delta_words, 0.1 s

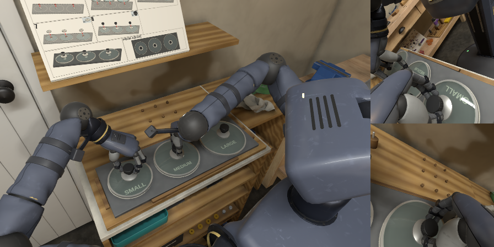R 3 586 514, -1 100 0, -18 0 98, 26, tips 14 25 124, 24 66 126, 6 66 126, -10 42 56, -22 41 51. L -141 586 424, 1 100 0, -100 1 -6, 27, tips 15 -25 125, 24 -67 126, 6 -67 125, -10 -42 56, -22 -42 51. Base. Camera 671, 4 68 73, 100 -5 0

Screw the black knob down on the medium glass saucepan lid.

R right 1 near 1 cw 2 open 2t500500500i500502500m500502500r500499500l501499501 L right 0 cw 2 open 3t500502500i500498500m500498500r500501500l500501501 B500500500
